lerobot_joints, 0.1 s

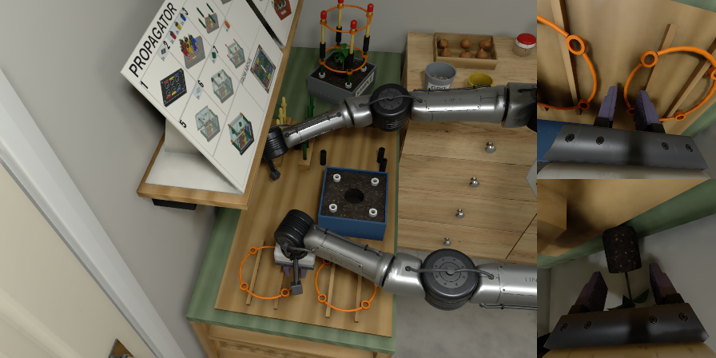R joints 84 20 -108 30 55 -57 -107, 801 -416 78, 48 -58 -66, 71 70 -10, 66. L joints 81 -7 -82 28 78 -87 110, 688 -1 61, 0 0 -100, 97 -26 0, 30. Torso joints 252. Base. Camera 726 545 1093, 1 -63 -77, -100 7 -7
{"right_j1.pos": 84.4, "right_j2.pos": 20.1, "right_j3.pos": -107.6, "right_j4.pos": 29.9, "right_j5.pos": 54.8, "right_j6.pos": -57.4, "right_j7.pos": -107.3, "right_grip.pos": 70, "left_j1.pos": 81.5, "left_j2.pos": -6.8, "left_j3.pos": -82.2, "left_j4.pos": 28.4, "left_j5.pos": 78.1, "left_j6.pos": -86.8, "left_j7.pos": 110.0, "left_grip.pos": 32, "t1.pos": 251.7, "forward.pos": 0.0, "left.pos": 0.0, "turn_left.pos": 0.0}

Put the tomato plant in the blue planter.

{"right_j1.pos": 81.7, "right_j2.pos": 15.1, "right_j3.pos": -105.8, "right_j4.pos": 17.4, "right_j5.pos": 57.1, "right_j6.pos": -52.9, "right_j7.pos": -113.9, "right_grip.pos": 70, "left_j1.pos": 81.5, "left_j2.pos": -6.8, "left_j3.pos": -82.1, "left_j4.pos": 28.3, "left_j5.pos": 78.2, "left_j6.pos": -86.8, "left_j7.pos": 110.0, "left_grip.pos": 32, "t1.pos": 251.7, "forward.pos": 0.1, "left.pos": 0.2, "turn_left.pos": 0.0}
